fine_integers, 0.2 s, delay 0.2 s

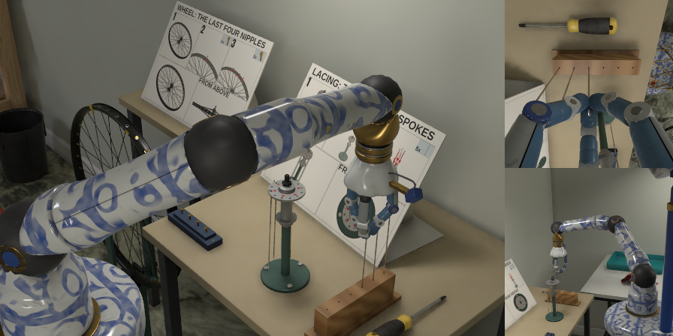R 562 -216 1020, 1 0 -100, -86 52 -1, 0, tips 0 -9 146, 7 4 146, -7 4 147. Base. Camera -248 -855 1778, 55 64 -53, 75 -66 -1
56247,-21571,101998,-15407,27305,-44,35,0,-853,14624,703,439,14626,-678,365,14671,0,0,0

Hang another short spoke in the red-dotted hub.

56216,-21545,107542,-13436,28317,-70,0,0,-763,14578,603,239,14626,-548,288,14593,25,-8,0
